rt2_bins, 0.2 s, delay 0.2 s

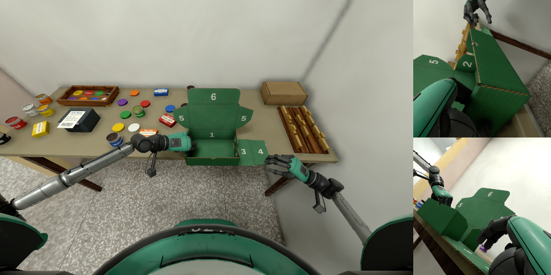R 367 -274 797, 44 73 -53, 29 44 85, 50, tips 15 14 124, 24 79 125, 6 79 125, -10 40 66, -21 39 60. L 449 84 817, 50 -14 -85, 0 99 -17, 3, tips 14 -37 123, 20 -55 123, 8 -56 124, -10 -44 56, -22 -42 51. Base. Head 0 49. Camera 105 0 1346, 60 0 -80, 0 -100 0

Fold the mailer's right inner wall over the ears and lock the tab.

0 135 134 145 122 131 132 122 128 128 128 128 128 128 128 128 128 128 128 128 128 128 128 128 128 128 128 128 128 255 128 128 128 128 128 128 128 128 128 128 128 128 128 128 128 128 128 128 128 128
